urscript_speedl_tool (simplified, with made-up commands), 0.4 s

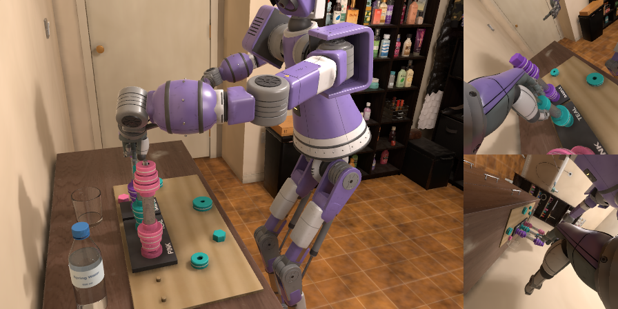R -161 473 1514, -80 15 -59, 59 0 -81, 96, tips 15 -12 123, 21 106 124, 4 106 125, -13 107 122. L -222 468 915, 0 100 0, 32 0 -95, 29, tips 15 -24 124, 23 -68 126, 7 -69 125, -10 -42 56. Base. Camera 677, 1 42 91, 100 -3 0

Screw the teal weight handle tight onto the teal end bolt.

right: speedl(in_tool([0.000, 0.000, 0.000, 0.00, 0.00, 0.00]), a=5)
right: rq_move(0)
right: set_thumb([0.000, 0.000, 0.000])
right: set_index([0.000, 0.000, 0.000])
right: set_middle([0.000, 0.000, 0.000])
right: set_ring([0.000, 0.000, 0.000])
left: speedl(in_tool([-0.001, 0.002, 0.000, -0.01, 0.00, -0.69]), a=5)
left: rq_move(169)
left: set_thumb([0.000, 0.035, 0.007])
left: set_index([0.003, -0.019, 0.003])
left: set_middle([0.000, -0.023, 0.006])
left: set_ring([0.000, 0.000, 0.000])
set_base([0.000, 0.000, 0.000])
